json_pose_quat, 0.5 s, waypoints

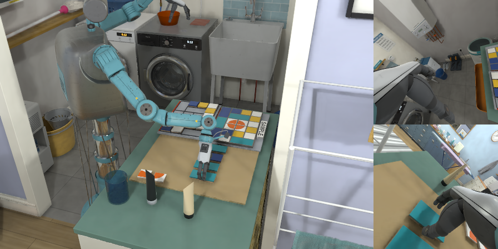R 279 -727 42, 0 0 -100, -70 -71 0, 63, tips 15 7 124, 21 86 126, 4 85 126. L 537 62 497, 0 0 -100, -100 0 0, 96, tips 15 12 123, 21 -106 124, 4 -106 125. Base. Camera -360 -1849 1084, 38 77 -52, 89 -45 -1
{"right": {"position": [0.279, -0.727, 0.042], "rotation": [0.000, -0.925, 0.379, 0.001], "gripper": 0.063, "thumb": [0.015, 0.007, 0.124], "index": [0.021, 0.086, 0.126], "middle": [0.004, 0.085, 0.126]}, "left": {"position": [0.537, 0.062, 0.497], "rotation": [0.000, -0.707, 0.707, 0.000], "gripper": 0.096, "thumb": [0.015, 0.012, 0.123], "index": [0.021, -0.106, 0.124], "middle": [0.004, -0.106, 0.125]}, "base": [0.000, 0.000, 0.000]}

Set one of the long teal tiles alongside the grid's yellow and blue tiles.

{"right": {"position": [0.279, -0.726, 0.027], "gripper": 0.064, "index": [0.021, 0.085, 0.126]}, "left": {"position": [0.538, 0.062, 0.497]}}
